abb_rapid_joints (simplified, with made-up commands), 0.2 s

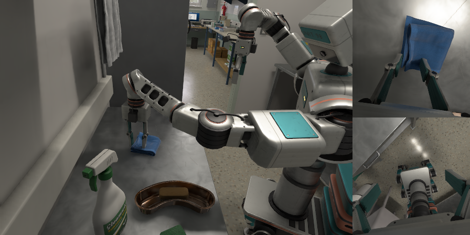R joints 136 13 -94 93 -87 114 -137, 419 -11 1175, 0 0 -100, 0 -100 0, 144. L joints 93 31 -76 51 123 -123 -13, 718 370 944, 0 0 -100, -97 -26 0, 44. Torso joints 247. Camera 280 980 1474, 35 -80 -48, -90 -43 6
T_ROB_R: MoveAbsJ [135.7,12.5,-93.7,93.2,-87.3,114.2,-137.1], v10, fine, tool0;
T_ROB_R: g_MoveTo 143.8;
T_ROB_L: MoveAbsJ [92.8,31.1,-76.3,51.3,123.4,-123.0,-13.1], v10, fine, tool0;
T_ROB_L: g_MoveTo 43.5;
Set_torso [247.4];

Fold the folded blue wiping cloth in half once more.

T_ROB_R: MoveAbsJ [135.7,12.6,-93.7,93.3,-87.3,114.2,-137.1], v10, fine, tool0;
T_ROB_R: g_MoveTo 144.0;
T_ROB_L: MoveAbsJ [95.1,29.8,-76.3,48.5,125.3,-125.8,-12.8], v80, fine, tool0;
T_ROB_L: g_MoveTo 83.4;
